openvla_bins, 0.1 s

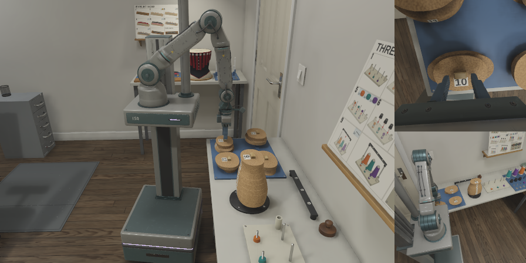R 148 18 1541, 1 91 42, 1 42 -91, 44. Base. Camera 740, -2 -91 -42

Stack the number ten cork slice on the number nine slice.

129 132 130 128 128 128 102 128 128 128
